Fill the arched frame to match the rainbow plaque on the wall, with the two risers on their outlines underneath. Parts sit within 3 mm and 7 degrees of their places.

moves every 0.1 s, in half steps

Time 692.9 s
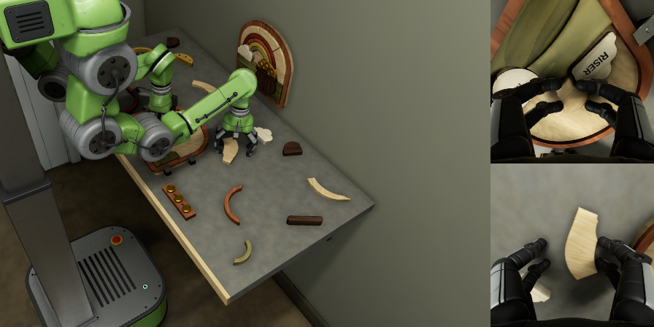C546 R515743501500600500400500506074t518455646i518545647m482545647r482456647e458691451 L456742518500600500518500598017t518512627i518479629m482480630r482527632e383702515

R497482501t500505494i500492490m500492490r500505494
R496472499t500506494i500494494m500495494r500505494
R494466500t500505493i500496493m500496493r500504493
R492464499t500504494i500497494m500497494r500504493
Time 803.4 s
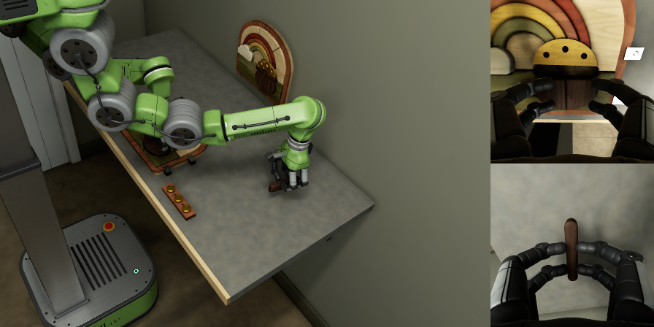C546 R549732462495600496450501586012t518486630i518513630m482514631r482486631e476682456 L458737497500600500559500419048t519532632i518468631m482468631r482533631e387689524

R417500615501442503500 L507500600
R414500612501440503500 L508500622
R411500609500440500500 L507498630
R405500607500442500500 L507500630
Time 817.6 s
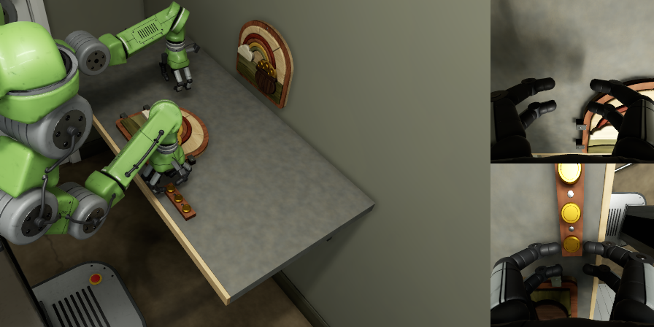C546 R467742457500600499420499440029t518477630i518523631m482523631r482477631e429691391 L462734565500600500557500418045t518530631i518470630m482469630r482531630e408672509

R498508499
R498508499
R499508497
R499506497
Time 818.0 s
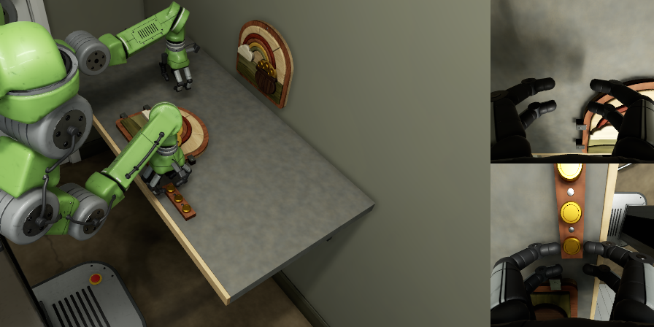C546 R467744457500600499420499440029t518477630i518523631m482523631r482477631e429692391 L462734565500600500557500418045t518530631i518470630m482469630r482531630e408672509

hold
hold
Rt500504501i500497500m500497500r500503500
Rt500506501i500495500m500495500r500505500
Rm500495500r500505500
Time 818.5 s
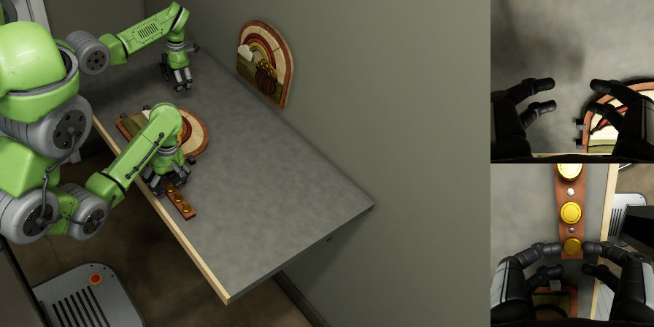C546 R467744457500600499420499440023t518481631i518520631m482520631r482480631e429692391 L462734565500600500557500418045t518530631i518470630m482469630r482531630e408672509

Ri500495500m500495500r500505500
R499500497t500498500i500500499m500495500r500505500
Rt500498499m500495500r500505500
Rm500495500r500505500
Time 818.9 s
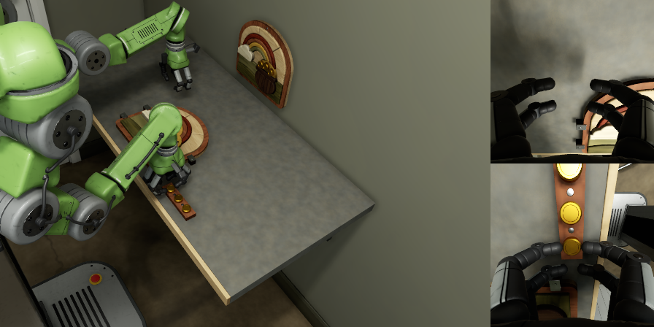C546 R467744457500600499420499440024t518480631i518520630m482514631r482486631e429692391 L462734565500600500557500418045t518530631i518470630m482469630r482531630e408672509

Rm500495499r500505499
Rm500495500r500505500
Ri500500501m500495500r500505500
Rm500495500r500505500
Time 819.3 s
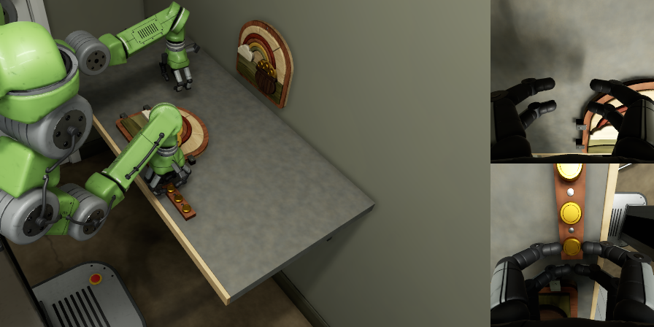C546 R467744457500600499420499440025t518480631i518520630m482509631r482491631e429692391 L462734565500600500557500418045t518530631i518470630m482469630r482531630e408672509

Rm500495500r500505500
Rt500504499i500497499m500497498r500503498
Rt500505500i500497500m500498500r500502500
Rm500497499r500503499
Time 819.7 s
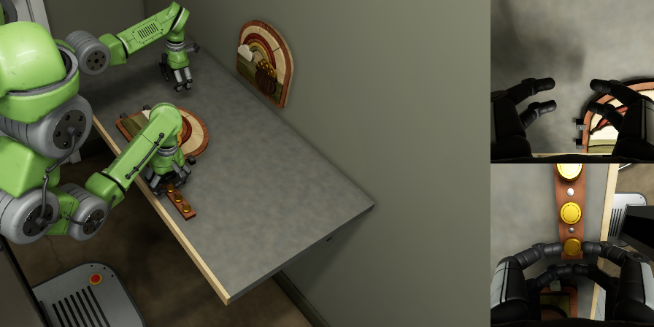C546 R467744457500600499420499440022t518482631i518520631m482507631r482494631e429692391 L462734565500600500557500418045t518530631i518470630m482469630r482531630e408672509

Rt500503499i500496498m500496498r500504498
Rt500505497i500493496m500493495r500507495
Rt500506496i500490495m500491494r500509494
hold
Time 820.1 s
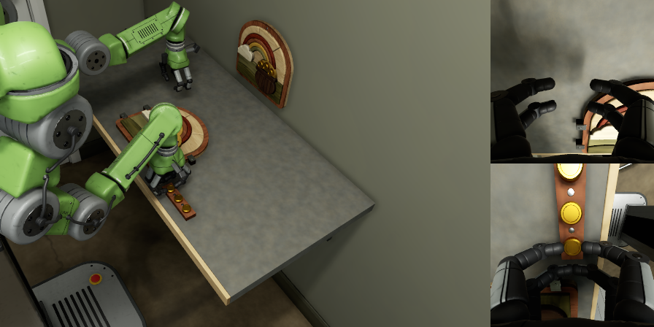C546 R467744457500600499420499440020t518483630i518519630m482506630r482494630e429692391 L462734565500600500557500418045t518530631i518470630m482469630r482531630e408672509

Ri500491496
hold
hold
R498492499
R498484499
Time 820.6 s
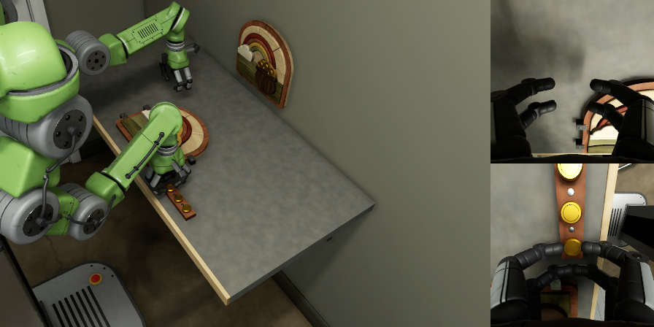C546 R467744457500600499420499440020t518483630i518519630m482506630r482494630e429692391 L462734565500600500557500418045t518530631i518470630m482469630r482531630e408672509

R499478497
R500476500
R499478508
R500484519
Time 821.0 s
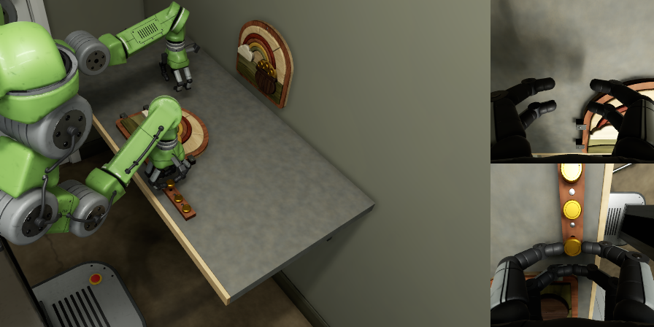C546 R467739458500600499420499440020t518483630i518519630m482506630r482494630e430690392 L462734565500600500557500418045t518530631i518470630m482469630r482531630e408672509

R500480542
R499476563
R499482587
R500492604502502501500
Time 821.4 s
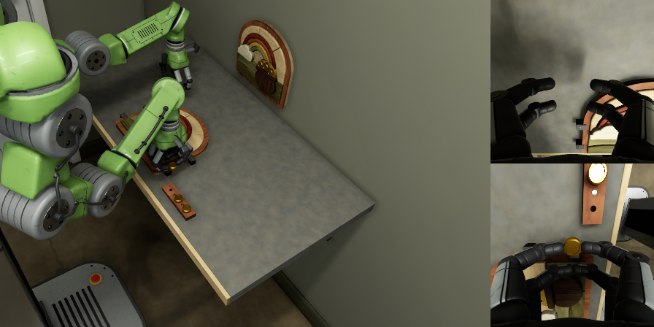C546 R467735471500600499420499440020t518483630i518519630m482506630r482494630e435688404 L462734565500600500557500418045t518530631i518470630m482469630r482531630e408672509

R501498613
R500498610
R500498597
R500498578
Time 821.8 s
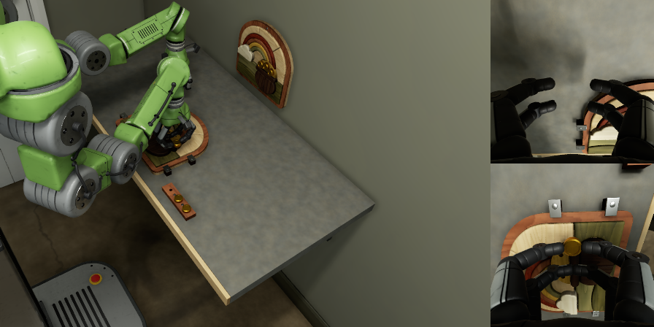C546 R468735497499600498420499440020t518483630i518519630m482506630r482494630e441685424 L462734565500600500557500418045t518530631i518470630m482469630r482531630e408673509

R500500555503502499500
R498502531
R500502513
hold
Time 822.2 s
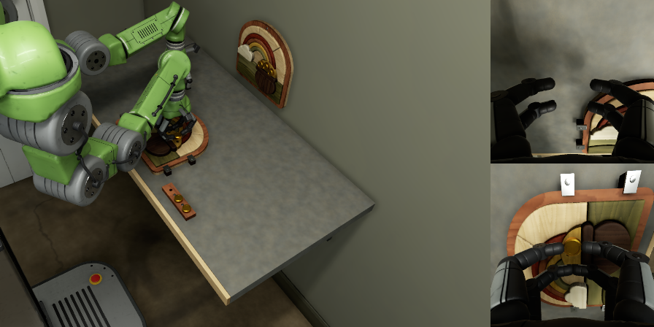C546 R468736504500600499419499441020t518483630i518519630m482506630r482494630e443683432 L462734565500600500557500418045t518530631i518470630m482469630r482531630e408673509

hold
R499500496
hold
hold
R499500497
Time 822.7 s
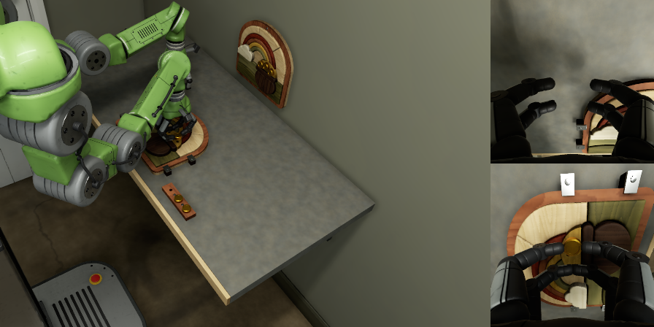C546 R468736504500600499419500441020t518483630i518519630m482506630r482494630e443683431 L462734565500600500557500418045t518530631i518470630m482469630r482531630e408672509

R501504498500502500500
R501506498
R499508496500502500500
R499508496
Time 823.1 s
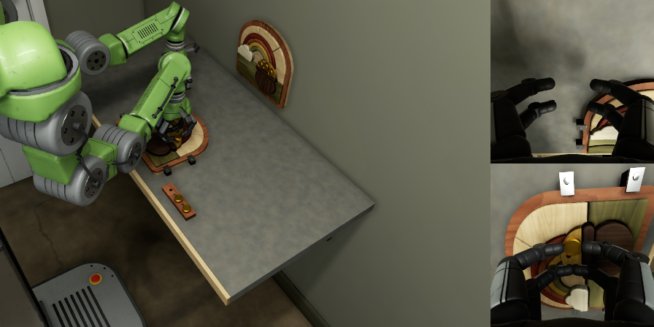C546 R468738504500600499419499442020t518483630i518519630m482506630r482494630e443683431 L462734565500600500557500418045t518530631i518470630m482469630r482531630e408672509

R499506497
R499504497
R499506497
R501506498
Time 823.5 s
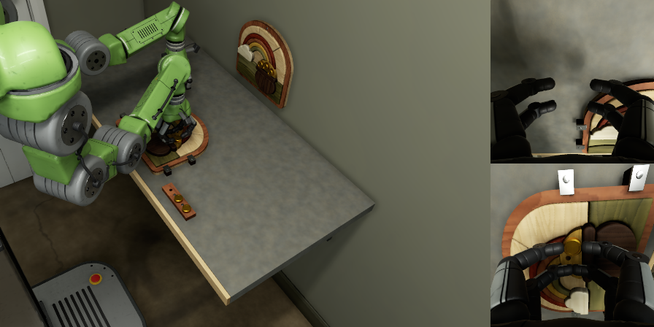C546 R468739504500600499419499442020t518483630i518519630m482506630r482494630e442684431 L462734565500600500557500418045t518530631i518470630m482469630r482531630e408672509

hold
R499500496
hold
R499498497
Rt500503499i500496498m500496498r500504498
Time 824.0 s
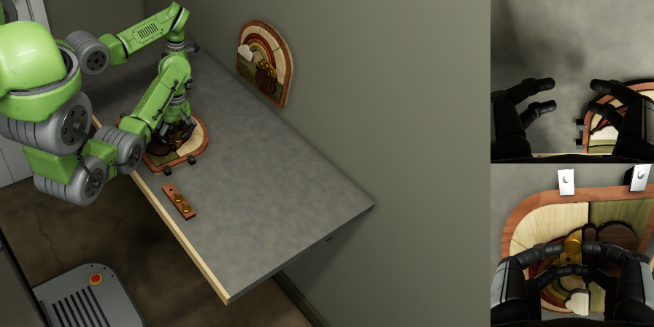C546 R468739504500600499419499442020t518483630i518519630m482506630r482494630e442684431 L462734565500600500557500418045t518530631i518470630m482469630r482531630e408672509

Rt500500499i500499500m500499500r500501500
Rt500499500i500501500m500501500r500499500
Rt500498500i500501500m500502500r500498500
Rt500498500i500502500m500502500r500498500
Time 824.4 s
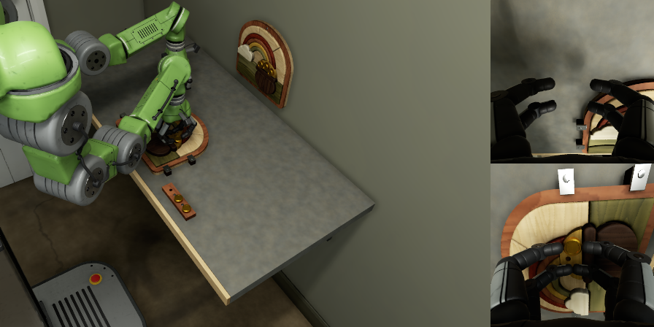C546 R468739504500600499419499442023t518481630i518520631m482507631r482493631e443684431 L462734565500600500557500418045t518530631i518470630m482469630r482531630e408672509

Rt500497500i500503500m500503500r500497500
Rt500494500i500507500m500511500r500489500
Rt500497500i500506500m500513500r500487500
Rt501500500
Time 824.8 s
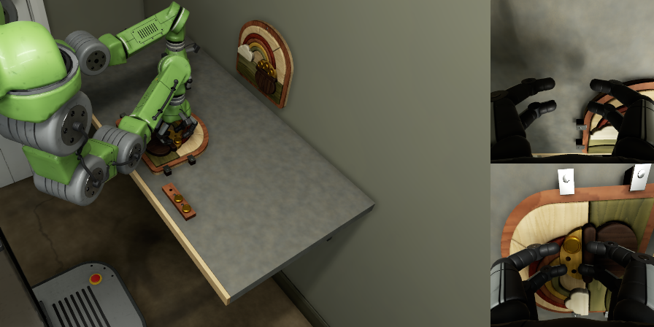C546 R468739504500600499419499442034t518476630i518526631m482518631r482483631e443684431 L462734565500600500557500418045t518530631i518470630m482469630r482531630e408672509

hold
Rt500502500m500502500
hold
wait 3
R499496497
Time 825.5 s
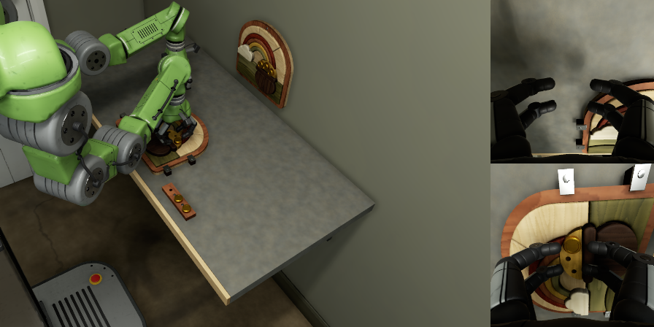C546 R468739504500600499419499442032t518479630i518527631m482521631r482479631e443684431 L462734565500600500557500418045t518530631i518470630m482469630r482531630e408672509

R499494497
R499488496i500499500
R501486490t500498500m500502500r500498500
R503488480i500498500
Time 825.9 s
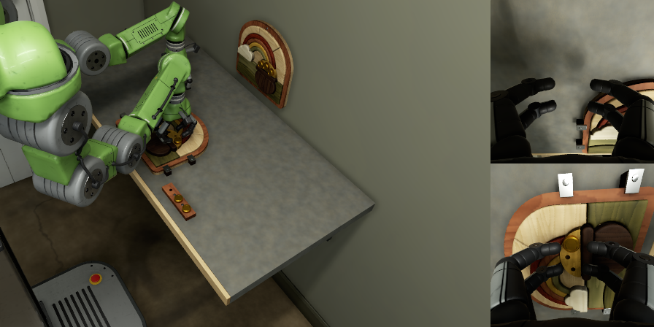C546 R468737503500600499419500442033t518478630i518526631m482522631r482478631e442684431 L462734565500600500557500418045t518530631i518470630m482469630r482531630e408672509

R504490459i500497500
R507494432i500497500
R510498404500498500500
R513500379
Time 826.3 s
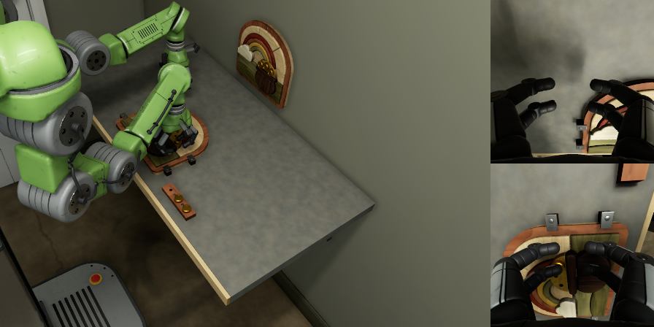C546 R469736490500600500419500442031t518477630i518524631m482523631r482477631e440687419 L462734565500600500557500418045t518530631i518470630m482469630r482531630e408672509

R515500366500498500500
R515500361
R514502369498498499500
R511502389
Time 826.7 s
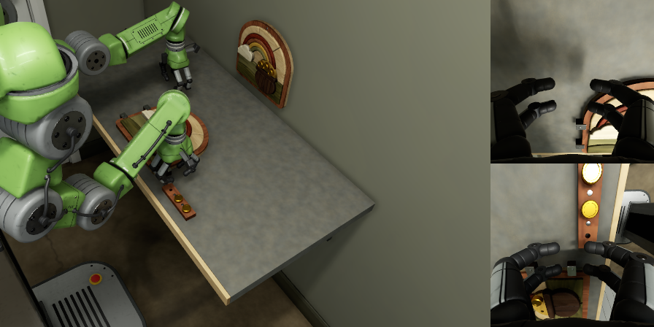C546 R473736459500600501420501441031t518477630i518523631m482523631r482477631e433690397 L462733564500600500557500418045t518530631i518470630m482469630r482531630e408672509

R508506416
R507514445
R504516470497498501500
R501510485
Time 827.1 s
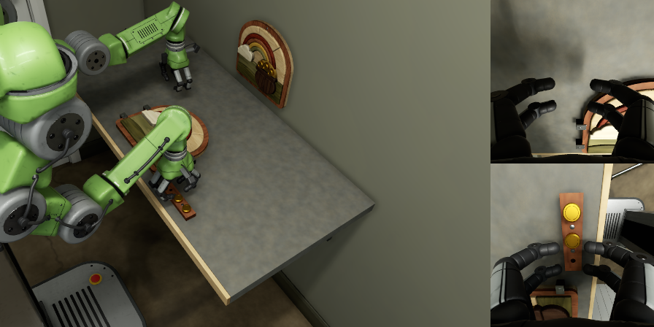C546 R474738449500600501420500440031t518477630i518523631m482523631r482477631e428690389 L462734565500600500557500418045t518530631i518470630m482469630r482531630e408672509

R499502496498500499500
hold
hold
R498504499
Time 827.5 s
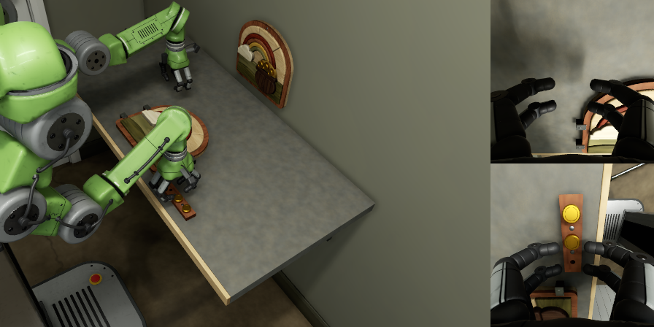C546 R474739448500600500420500440031t518477630i518523631m482523631r482477631e427690388 L462734565500600500557500418045t518530631i518470630m482469630r482531630e408672509

R497510501
R497514501
R497516501
R498516499
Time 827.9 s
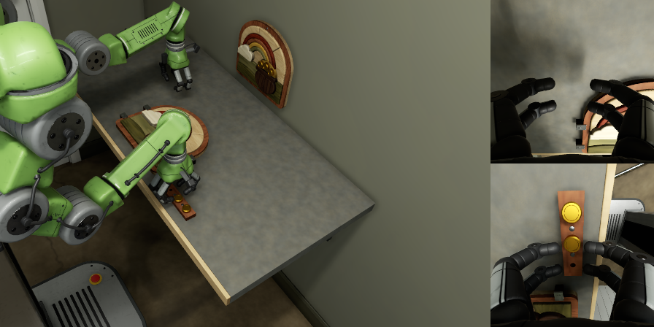C546 R474742449500600499420500440031t518477630i518523631m482523631r482477631e428691388 L462734565500600500557500418045t518530631i518470630m482469630r482531630e408672509

R498512499
R499510497
hold
hold
R498500499
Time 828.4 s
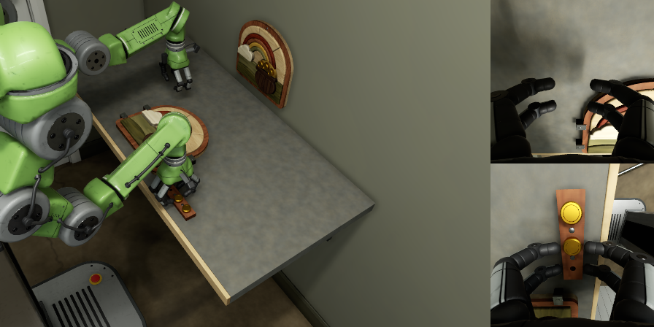C546 R474744449500600500420500440031t518477630i518523631m482523631r482477631e427692388 L462734565500600500557500418045t518530631i518470630m482469630r482531630e408672509

Rt500505500i500495500m500495500r500505500
hold
Ri500495500m500495500r500505500
Rt500503500i500495500m500495500r500505500
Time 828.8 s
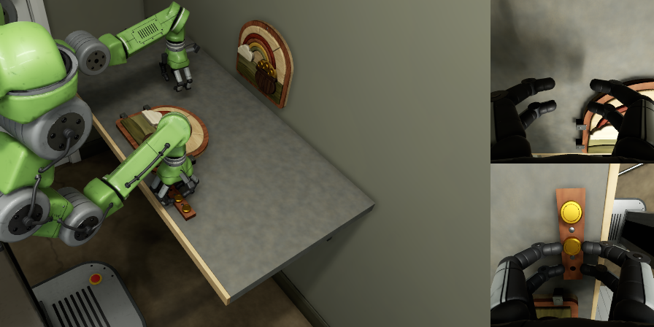C546 R474744449500600500420500440023t518481630i518520631m482518631r482482631e427692388 L462734565500600500557500418045t518530631i518470630m482469630r482531630e408672509

Rt500497500i500500499m500495500r500505500
Ri500501500m500495500r500505500
Rm500495500r500505500
Rm500495500r500505500
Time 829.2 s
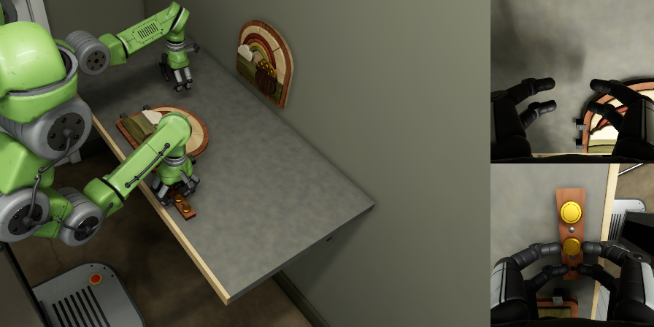C546 R474744449500600500420500440026t518478630i518520631m482513631r482487631e427692388 L462734565500600500557500418045t518530631i518470630m482469630r482531630e408672509

Rm500495500r500505500
Rm500495500r500505500
Rm500495500r500505500
Rt500503500i500499499m500499499r500501499
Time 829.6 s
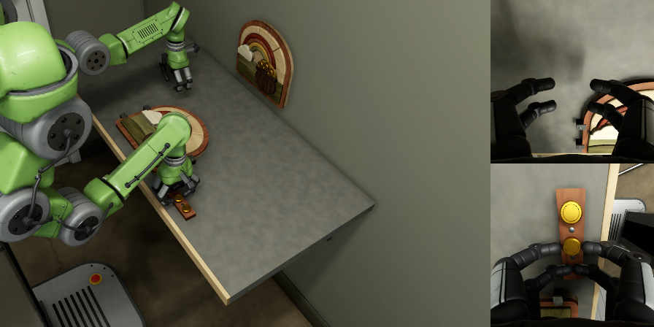C546 R474744449500600500420500440026t518478630i518520631m482507631r482493631e427692388 L462734565500600500557500418045t518530631i518470630m482469630r482531630e408672509

Rt500506499i500495498m500497498r500503498
Rt500505501i500497500m500497500r500503500
Rt500502500i500499500m500499500r500501500
Rt500503499i500497498m500497498r500503498
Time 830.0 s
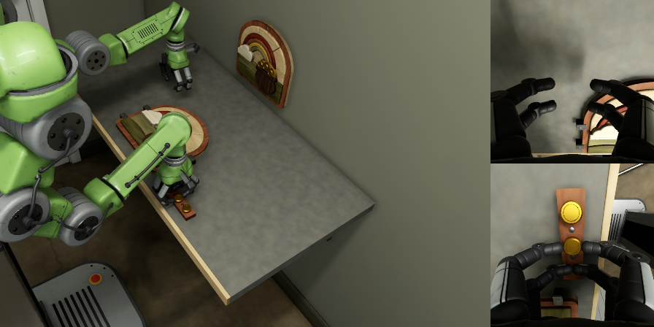C546 R474744449500600500420500440022t518481631i518520631m482507631r482493631e427692388 L462734565500600500557500418045t518530631i518470630m482469630r482531630e408672509

Rt500505497i500492496m500494495r500506495
Rt500506497i500491496m500492495r500508495
hold
Rt500507497i500491496m500492496r500508496
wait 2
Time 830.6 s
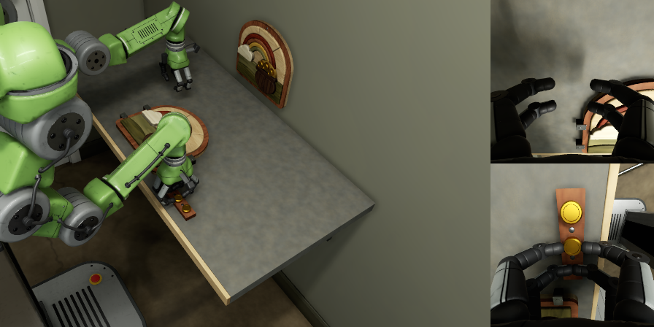C546 R474744449500600500420500440020t518483630i518519630m482506630r482494630e427692388 L462734565500600500557500418045t518530631i518470630m482469630r482531630e408672509

R499492497
R499484497
R499478497
R498476499
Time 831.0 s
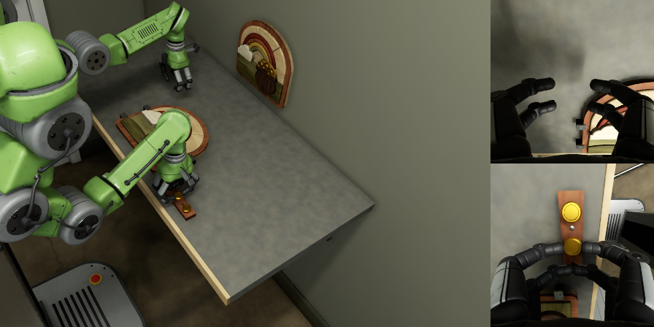C546 R474741449500600500420500440020t518483630i518519630m482506630r482494630e427691388 L462734565500600500557500418045t518530631i518470630m482469630r482531630e408672509

R497480508
R497482520
R493476544
R489470568
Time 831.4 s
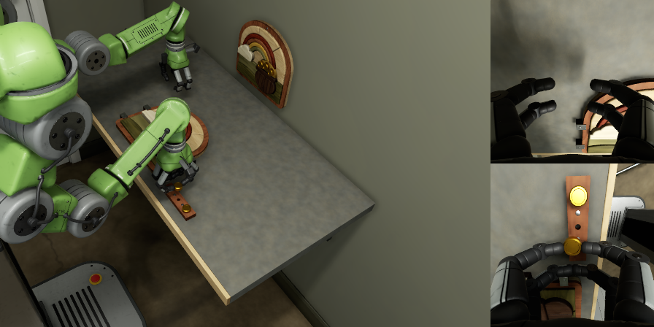C546 R473736456500600500420500440020t518483630i518519630m482506630r482494630e430690392 L462733564500600500557500418045t518530631i518470630m482469630r482531630e408672509

R487480591
R485492609
R482498617502502501500
R482498619
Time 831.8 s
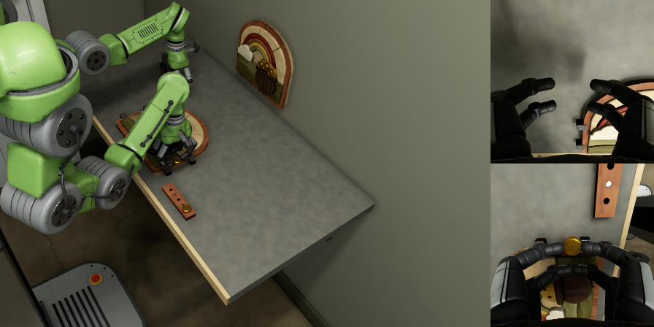C546 R470734476500600499420499440020t518483630i518519630m482506630r482494630e437688409 L462734565500600500557500418045t518530631i518470630m482469630r482531630e408672509

R482498619
R483498615
R484498600
R486498582
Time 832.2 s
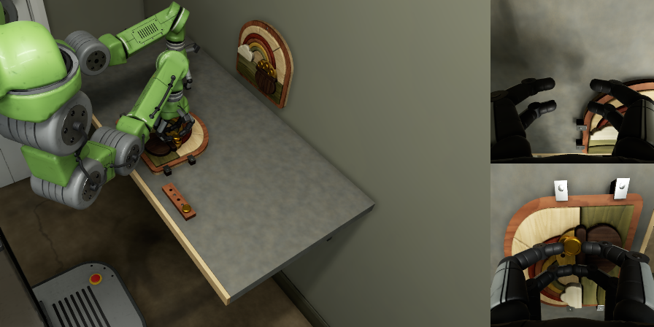C546 R466734503500600498420499441020t518483630i518519630m482506630r482494630e442684429 L462734565500600500557500418045t518530631i518470630m482469630r482531630e408673509

R491500556
R495502532
R500502513
hold
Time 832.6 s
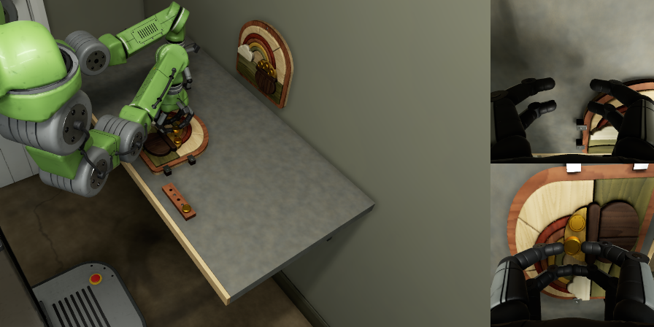C546 R465735510500600499420499441020t518483630i518519630m482506630r482494630e443681437 L462734565500600500557500418045t518530631i518470630m482469630r482531630e408673509

hold
hold
R499500497
R499502497500502500500
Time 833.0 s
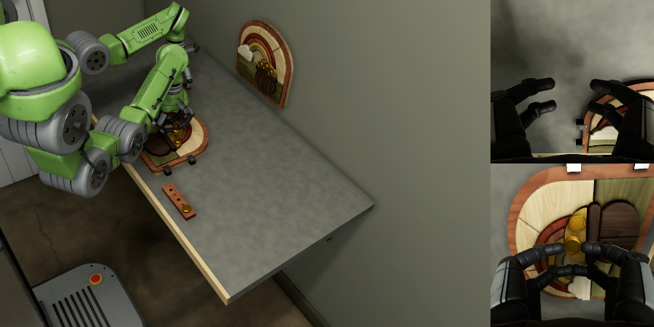C546 R465735510500600500419500441020t518483630i518519630m482506630r482494630e443681437 L462734565500600500557500418045t518530631i518470630m482469630r482531630e408672509

R499506497500504500500
R501508498
R501508498
R499508496
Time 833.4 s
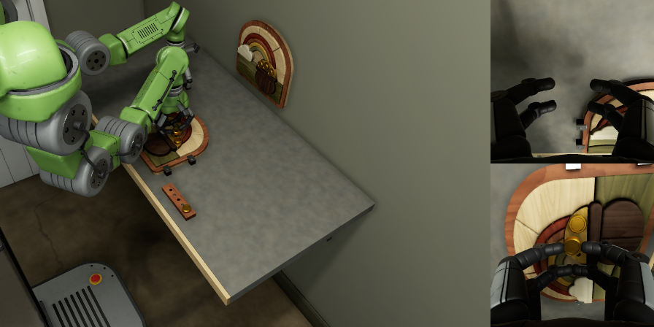C546 R465737510500600500418500442020t518483630i518519630m482506630r482494630e443682437 L462734565500600500557500418045t518530631i518470630m482469630r482531630e408672509

R499508496
R499506496
R499504497
R499506497
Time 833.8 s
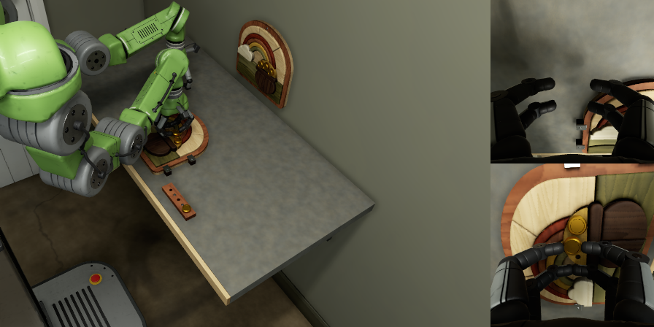C546 R465739510500600500419500442020t518483630i518519630m482506630r482494630e443683437 L462734565500600500557500418045t518530631i518470630m482469630r482531630e408673509

R499508497
hold
hold
Ri500491497
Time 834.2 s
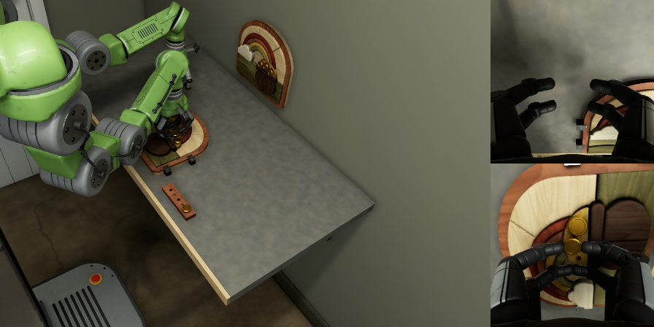C546 R465740510500600500419500442020t518483630i518519630m482506630r482494630e442683436 L462734565500600500557500418045t518530631i518470630m482469630r482531630e408672509

hold
Rt500505498i500493498m500494497r500506497
Rt500502499i500497499m500498499r500502499
Rt500499500i500500499m500501500r500499500
Rt500498500i500501499
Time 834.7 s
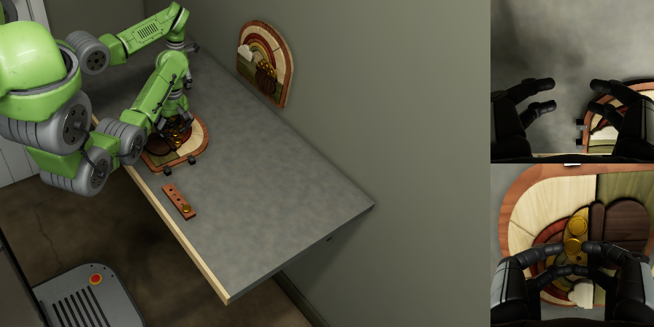C546 R465740510500600500419500442021t518482631i518520631m482506630r482493630e442683436 L462734565500600500557500418045t518530631i518470630m482469630r482531630e408672509

Rt500498500i500502500m500502500r500498500
Rt500498500i500502500m500502500r500498500
Rt500495500i500506500m500507500r500493500
Ri500508500m500513500r500487500
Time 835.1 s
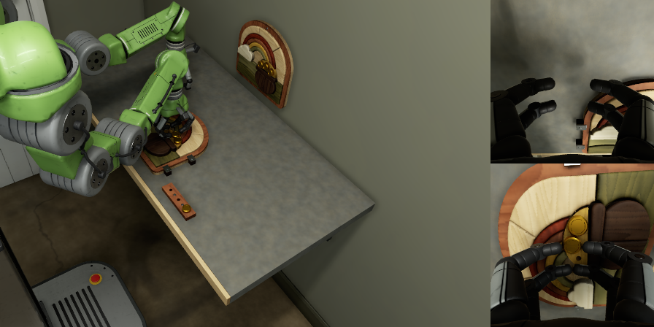C546 R465740510500600500419500442027t518479631i518522630m482509630r482491630e442683436 L462734565500600500557500418045t518530631i518470630m482469630r482531630e408672509

Rt500498500i500508500
Rt500502499i500507500
Rt500502500i500505501
hold
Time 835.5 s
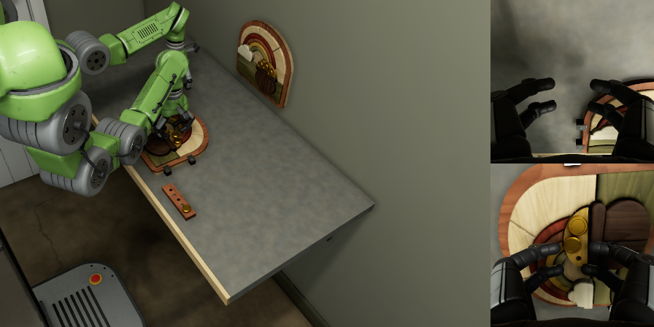C546 R465740510500600500419500442035t518478630i518529630m482521630r482479630e443683437 L462734565500600500557500418045t518530631i518470630m482469630r482531630e408672509

Ri500502501
hold
Ri500501501
R501498498
R501496498i500500502
R499490496
R499486496t501499500i500501501m500502500r500498500
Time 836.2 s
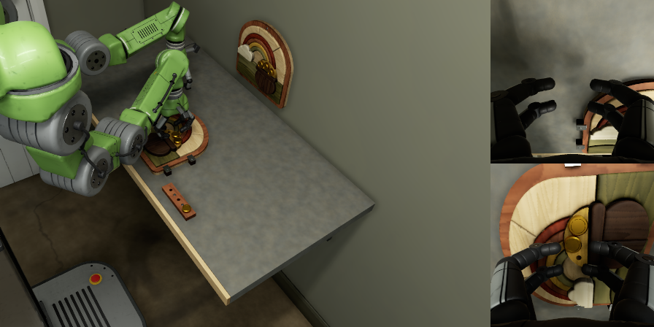C546 R465739510500600500419499442036t518478631i518530631m482521630r482479630e443683437 L462734565500600500557500418045t518530631i518470630m482469630r482531630e408673509

R502484488i500499500
R504486476i500497499
R508492454i500495499
R515498433i500495499
